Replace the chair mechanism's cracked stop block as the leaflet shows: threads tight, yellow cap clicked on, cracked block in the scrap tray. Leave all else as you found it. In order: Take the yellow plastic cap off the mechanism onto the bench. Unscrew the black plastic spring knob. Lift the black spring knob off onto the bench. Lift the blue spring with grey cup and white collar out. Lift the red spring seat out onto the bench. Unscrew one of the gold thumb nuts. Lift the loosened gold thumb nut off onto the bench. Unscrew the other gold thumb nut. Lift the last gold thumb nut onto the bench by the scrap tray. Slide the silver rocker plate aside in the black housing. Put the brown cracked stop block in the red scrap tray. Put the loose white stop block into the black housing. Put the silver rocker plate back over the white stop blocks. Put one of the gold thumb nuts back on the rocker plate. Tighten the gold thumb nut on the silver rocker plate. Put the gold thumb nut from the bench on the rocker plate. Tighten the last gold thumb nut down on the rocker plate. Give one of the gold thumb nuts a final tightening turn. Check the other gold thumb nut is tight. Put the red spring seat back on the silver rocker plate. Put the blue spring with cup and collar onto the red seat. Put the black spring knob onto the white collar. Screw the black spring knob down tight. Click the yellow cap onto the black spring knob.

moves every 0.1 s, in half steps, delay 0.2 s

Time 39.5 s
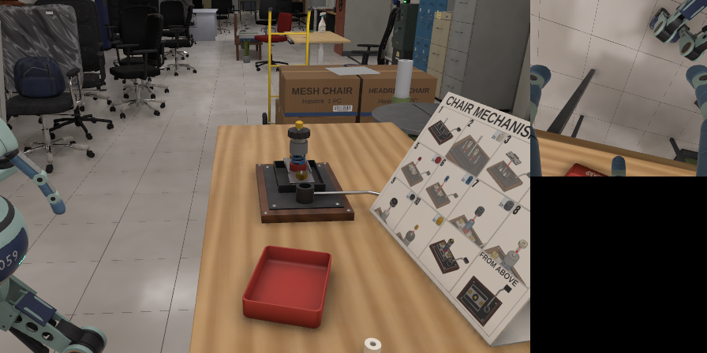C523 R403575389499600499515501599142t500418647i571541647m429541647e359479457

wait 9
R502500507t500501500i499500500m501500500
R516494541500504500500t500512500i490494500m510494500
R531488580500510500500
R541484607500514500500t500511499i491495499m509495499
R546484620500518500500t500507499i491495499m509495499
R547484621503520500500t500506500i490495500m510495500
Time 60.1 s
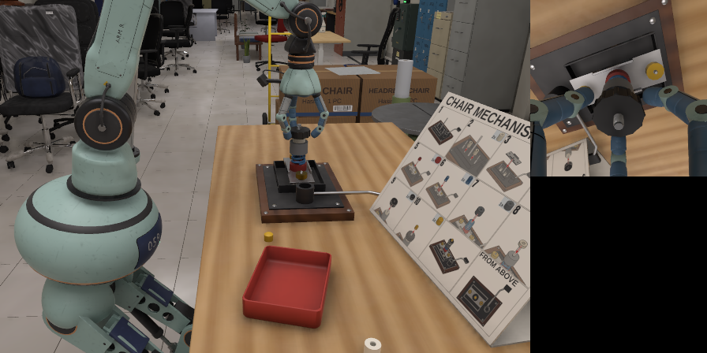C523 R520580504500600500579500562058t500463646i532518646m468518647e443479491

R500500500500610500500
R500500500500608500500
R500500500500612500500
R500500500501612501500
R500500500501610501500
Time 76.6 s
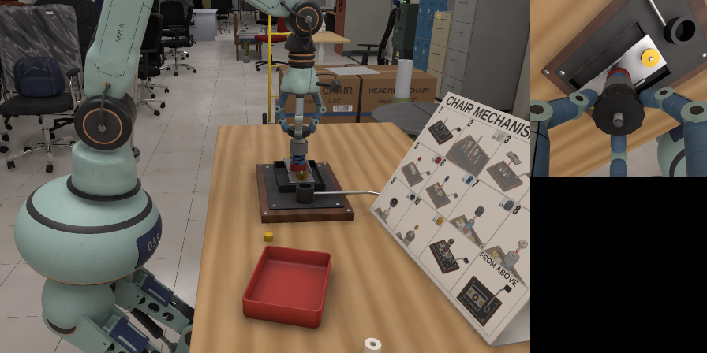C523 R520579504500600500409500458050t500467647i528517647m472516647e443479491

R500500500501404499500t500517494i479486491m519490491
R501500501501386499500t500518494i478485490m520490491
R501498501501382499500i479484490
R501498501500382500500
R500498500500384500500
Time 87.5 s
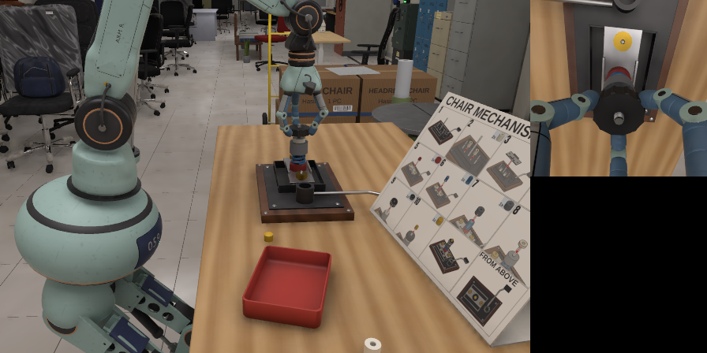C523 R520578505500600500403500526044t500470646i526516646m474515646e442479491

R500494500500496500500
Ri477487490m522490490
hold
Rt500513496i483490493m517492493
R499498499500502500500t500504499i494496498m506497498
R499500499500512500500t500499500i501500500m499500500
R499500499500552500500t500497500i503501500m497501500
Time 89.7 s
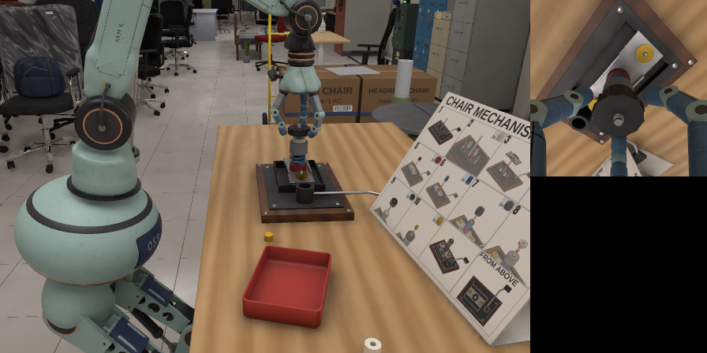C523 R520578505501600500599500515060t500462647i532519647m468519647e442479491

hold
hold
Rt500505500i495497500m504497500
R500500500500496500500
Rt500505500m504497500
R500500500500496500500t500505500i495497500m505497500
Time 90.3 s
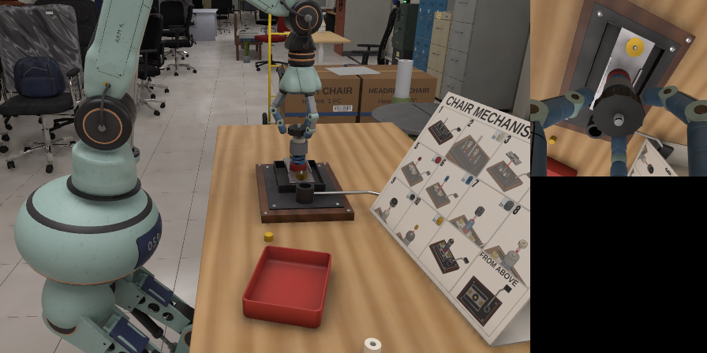C523 R520579505500600500600500495055t500464647i531518647m469518647e442479491

R500500500500494500500t500505500i495497500m502499500
R500500500500482500500t500501499i498499499
R500500500500444500500t500507497i490494496m510494496
R500500500499404499500t500514495i482489492m519490492
R500500500500386497500t500518493i478486489m524487489
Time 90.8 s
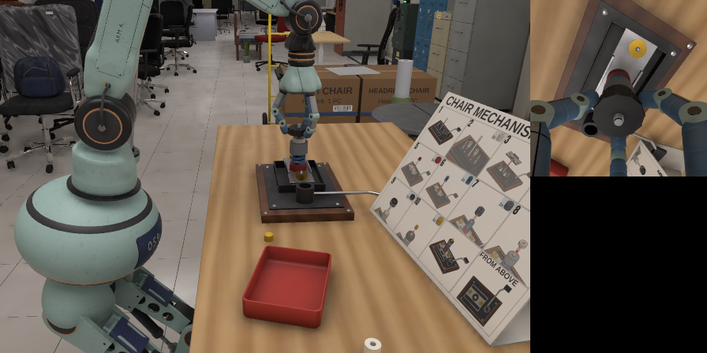C523 R520578505500600500600500508049t500468647i527517647m471516647e442479491

R500498500501384499500m523488490
R500498500500384500500t500517494
R500498500500382500500
R500498500501384499500
R500498500501384499500
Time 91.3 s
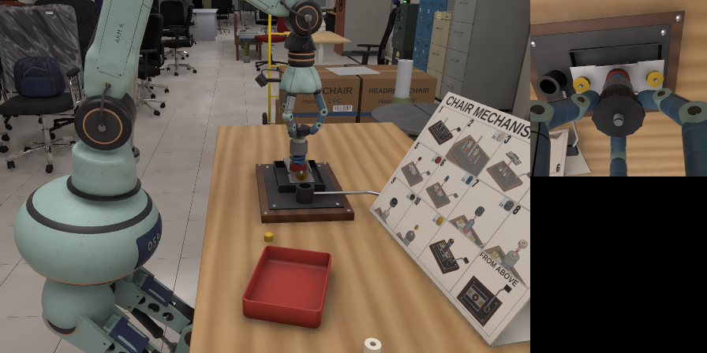C523 R520579504500600500542500591045t500469646i526515646m473515646e442479491

R500498500500382497500
R501498501500382497500
R501496501500384500500
R501494501500384500500
R499494501501382499500
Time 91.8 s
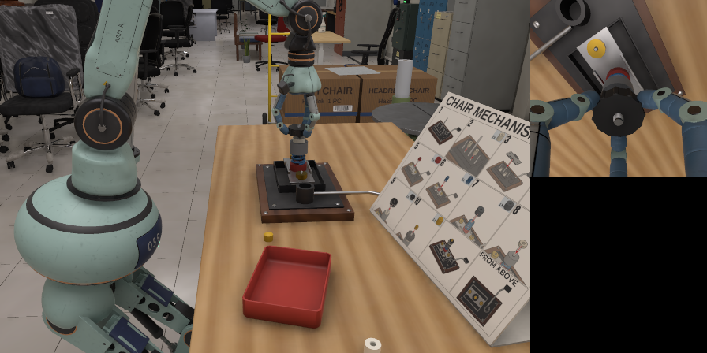C523 R520578504500600500439500579045t500469646i526515646m473515646e442479491

R499492501501390499500
R500494500501432499500
R500500500500474500500
hold
hold
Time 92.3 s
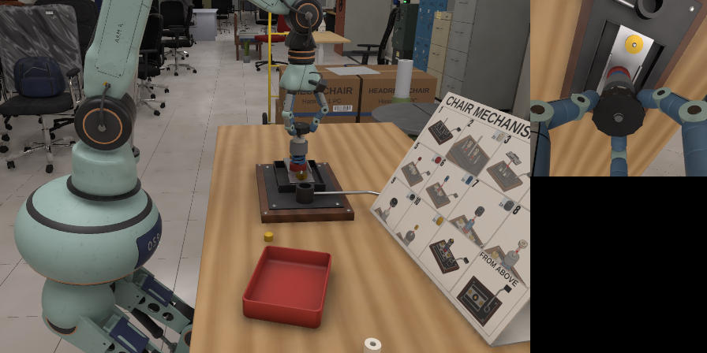C523 R520577504500600500400500506045t500469646i527515646m474516646e442479491

R500484500
R500468500i477489490m520487490
R500456500
R499454501
R497454506500502500500
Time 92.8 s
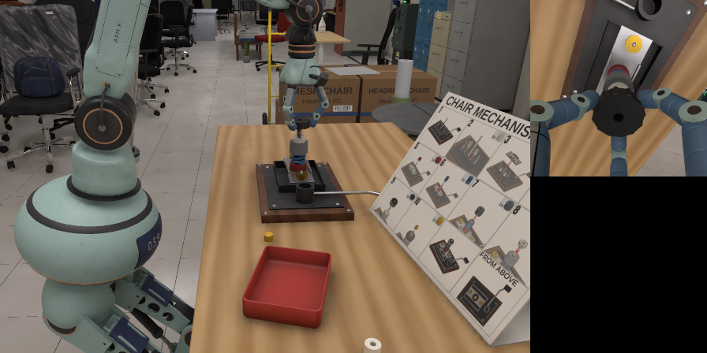C523 R520573504500600500400500505045t500469646i526515646m473515646e441479491

R492462514501504501500
R481486537501508501500
R468514558500512500500
R459540577500518500500
R453556586500524500500
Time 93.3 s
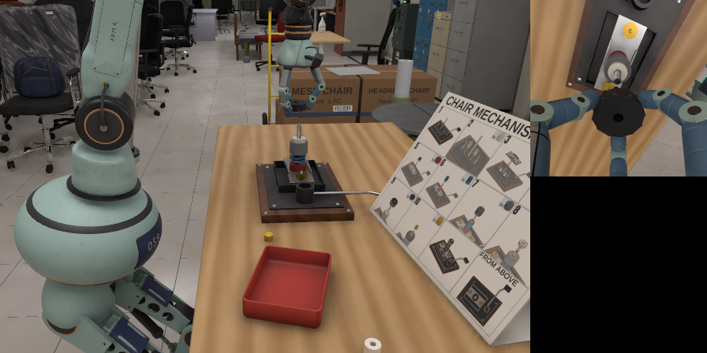C523 R517565510500600500400500510045t500469646i526515646m473515646e436477491

R450566586500526500500
R450572586501528501500
R455578581501528501500
R457580576501528501500
R459588574501526501500
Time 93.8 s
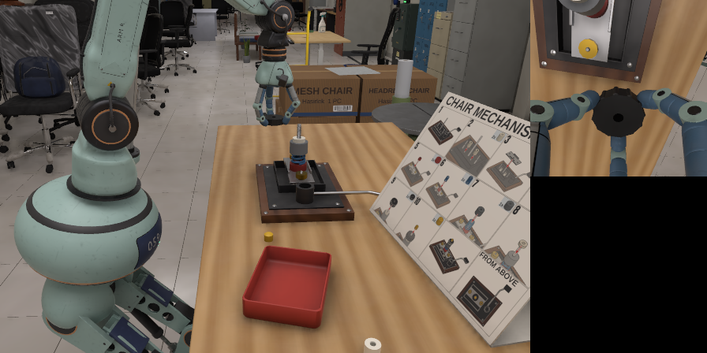C523 R505582533500600500405500532045t500469646i526515646m473515646e437478494

R463590567500524500500
R472586548501520499500
R482578530503514500500
R492562514501508501500
R499540504
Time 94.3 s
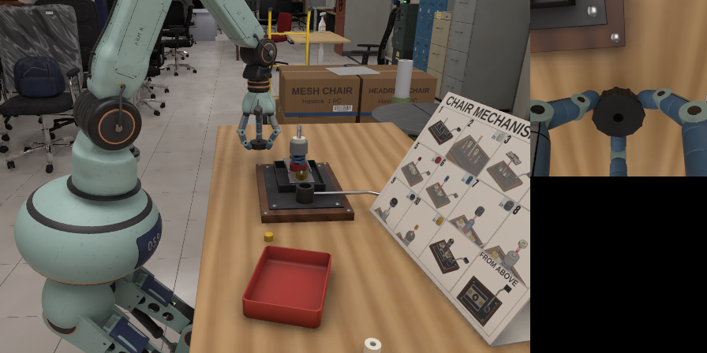C523 R495605550500600499414501551045t500469646i526515646m473515646e448482505

R500524500
R500514500501500499500
R500508500
hold
hold
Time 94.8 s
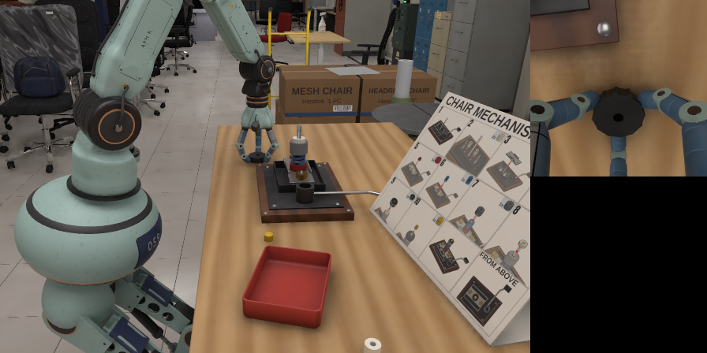C523 R495613551500600500415500553045t500469646i526515646m473515646e454486510

Rt500509497i488494496m511493496
R500502500500498500500t500500499i499500500m501500500
Rt500498500i502501500m498501500
R500498500500498500500t500496500i504502500m497502500
R500478500t500492501i508504500m494504500
R500452497500504500500t500492501m494504500
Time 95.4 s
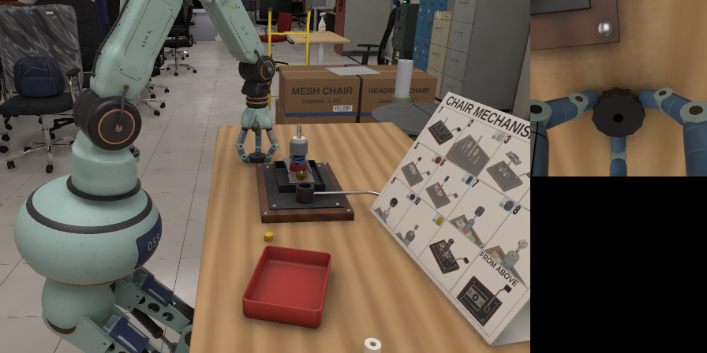C523 R495613551500600500415500552049t500467646i528516647m471516647e454486510

R505422489500530500500t500495500m496503500
R514404477500558500500t500499500i502501500
R521406464501576501500
R525420454500580503500
R530430449499584501500
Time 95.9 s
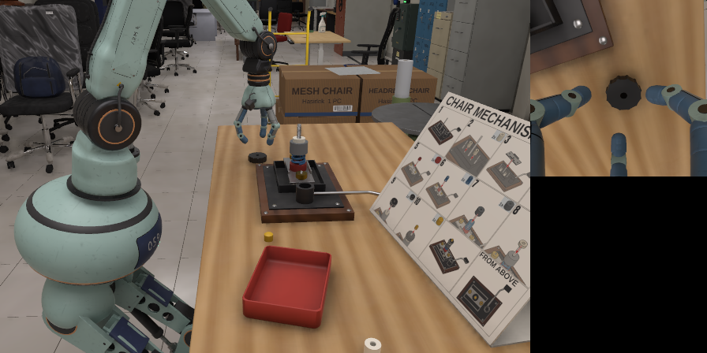C523 R496598548501600500428500570064t500460646i535520647m465520647e445481503

R533440446499584501500
R533446443499582501500
R533450440499582501500
R536454437499584501500
R537458436499582501500
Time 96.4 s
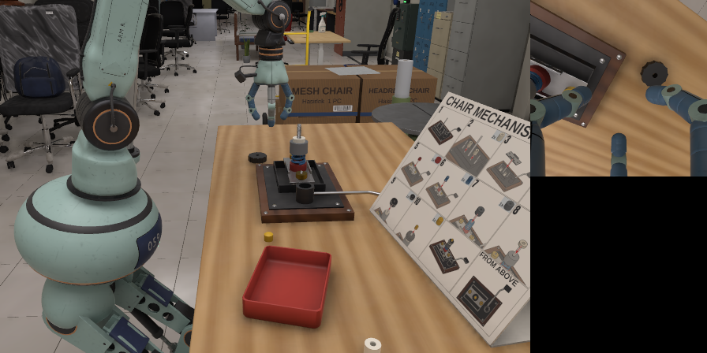C523 R505578533500600501505499600064t500460646i535520647m465520647e437478494

R540460430497582500500
R543462424497582500500
R541474426499572501500
R540488430499562501500
R529514450499542499500
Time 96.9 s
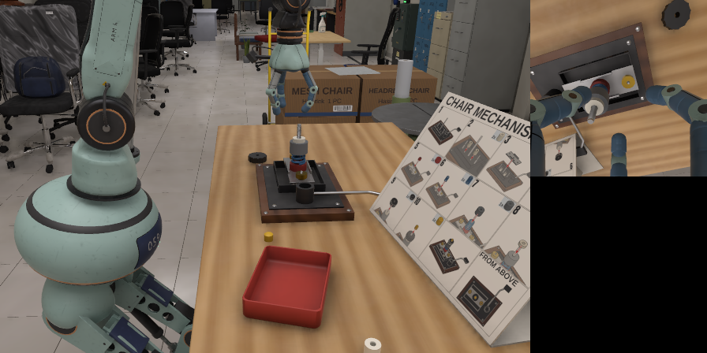C523 R514568516500600501569500573064t500460647i535520647m465520647e435477491

R514538474499522499500
R503568491
R501590499499502499500
R500594500
R500588500
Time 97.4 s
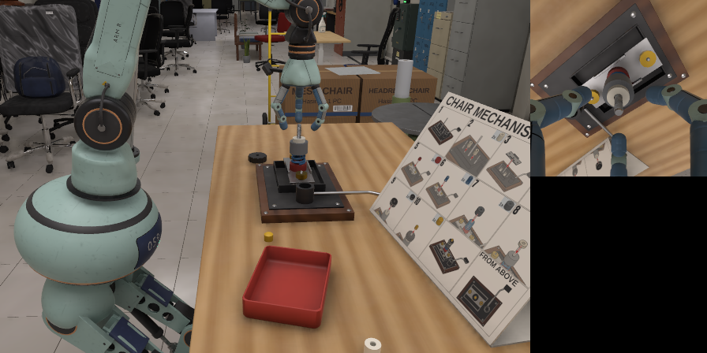C523 R520577504500600501589500545064t500460647i535520647m465520647e441479491

R499570501
R500546500500500500500
R499522499
hold
hold
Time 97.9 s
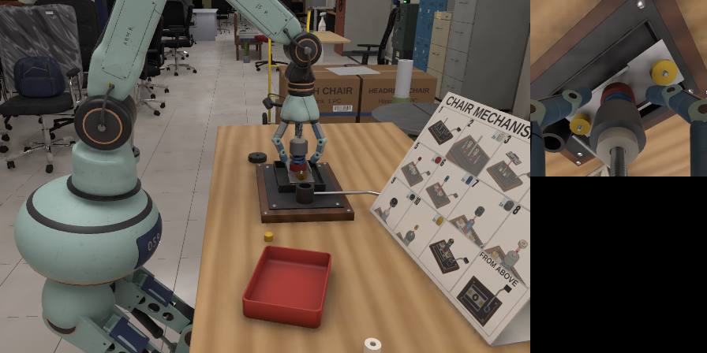C523 R520596505500600500589500545064t500460647i535520647m465520647e450482492

hold
Rt500505500i496498500m504497500
hold
Rt500505500i496498500m504497500
Rt500505500i496497500m504498500
Rt500505500i496497500m504498500
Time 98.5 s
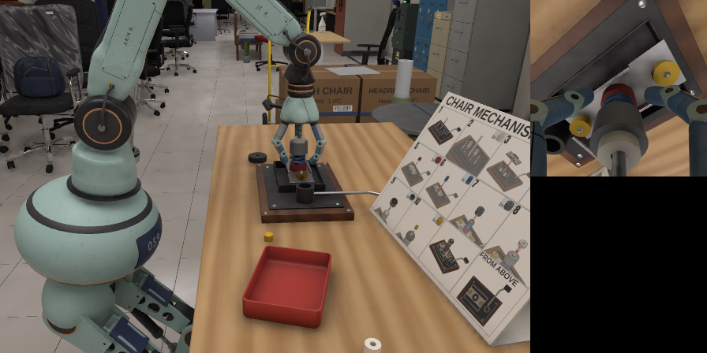C523 R520596504500600500589500545058t500464647i532519647m468519647e450482492

Rt500505500i496497500m504498500
Rt500505500i495498500m504498500
Rt500505500i495498500m504498500
Rt500505500i495498500m504498500
Rt500505500i496497500m504498500
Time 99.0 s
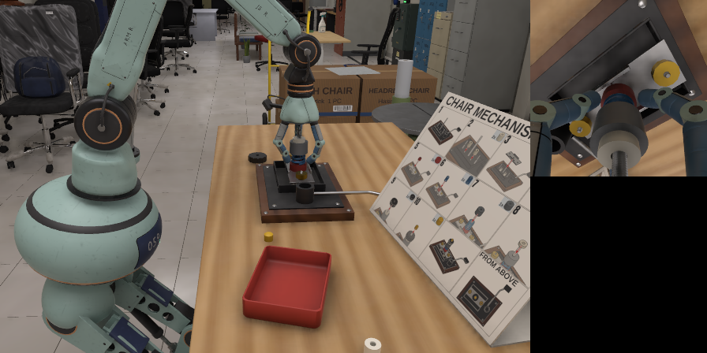C523 R520596504500600500589500545044t500471646i527515647m473516646e450482492

Rt500505500i496497500m504498500
Rt500502500i496497500m504497500
Rt500499500i498499500m504497500
Rt500504498i496498498m504498498
Rt500511496i488493494m511494495
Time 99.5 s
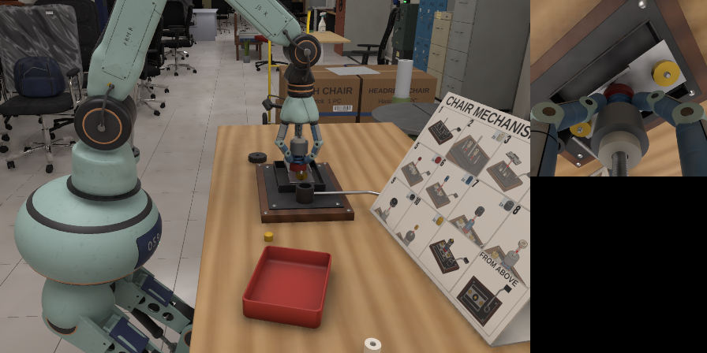C523 R520596504500600500589500545033t500476647i521512647m478512647e450482492

Rt500514495i485491493m514492493
R500494500t500512495
R500468500
R500438500
R501418501
R501412501t500512495i484490492m515490492
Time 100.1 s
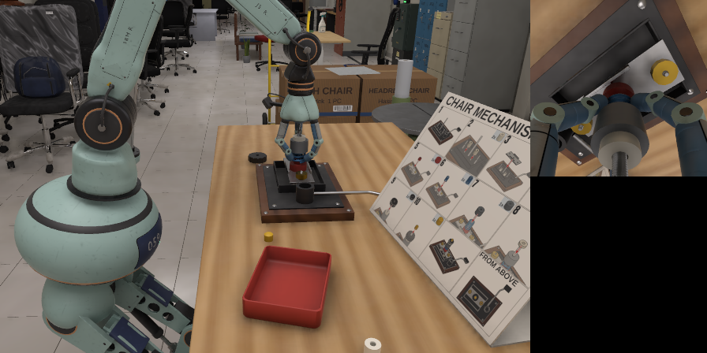C523 R520593504500600500589500545030t500479646i520512646m480512646e449482492

R500410500t500514494i482489491m517489491
R500412500t500516493i480488489m519488490
R500430506
R503452517
R506480542500496500500
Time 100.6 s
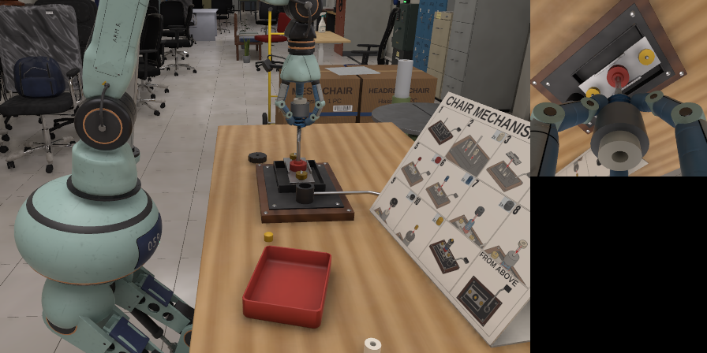C523 R520570504500600500589499545029t500479646i520511646m480512646e439478491

R507506568
R508530589500494500500
R510546599500492500500
R509558600500492500500
R509566597501492501500
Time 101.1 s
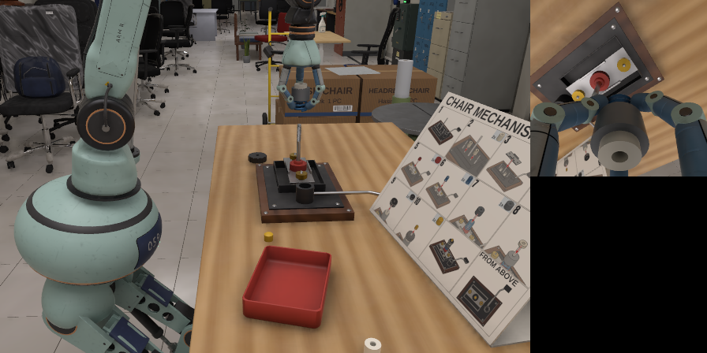C523 R521567518501600500588500548029t500479646i520511646m480512646e442479493

R508574589501492501500
R508580580501492499500
R507590571501492499500
R507596559503492500500
R505598538
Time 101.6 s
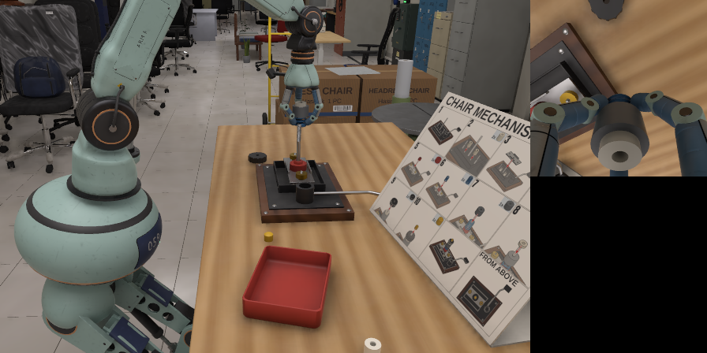C523 R524585543500600499584501554029t500479646i520511646m480512646e456486504

R502592518501498499500
R500570506501498499500
R500544500
R499524499
R500514500
